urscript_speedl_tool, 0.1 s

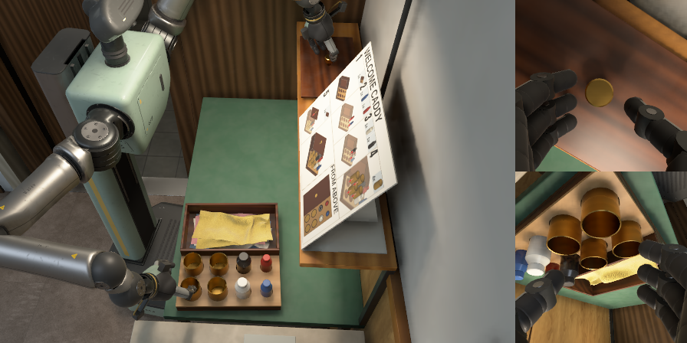R -211 1095 499, 31 83 46, -84 1 55, 66, tips 0 -43 145, 23 41 147, 0 41 147, -23 41 147. L 212 826 1121, 35 92 17, 42 0 -91, 42, tips 0 30 145, 23 -30 147, 0 -30 146, -23 -30 146. Base. Camera 2065, 0 78 62, 100 0 0

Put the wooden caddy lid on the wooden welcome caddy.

speedl(in_tool([0.000, 0.000, 0.000, 0.00, 0.00, 0.00]), a=5) # right
rq_move(120) # right
set_thumb([0.000, 0.000, 0.000]) # right
set_index([0.000, 0.000, 0.000]) # right
set_middle([0.000, 0.000, 0.000]) # right
set_ring([0.000, 0.000, 0.000]) # right
speedl(in_tool([0.004, -0.002, 0.024, 0.00, 0.00, 0.00]), a=5) # left
rq_move(167) # left
set_thumb([0.000, 0.000, 0.000]) # left
set_index([0.000, 0.000, 0.000]) # left
set_middle([0.000, 0.000, 0.000]) # left
set_ring([0.000, 0.000, 0.000]) # left
set_base([0.000, 0.000, 0.00])
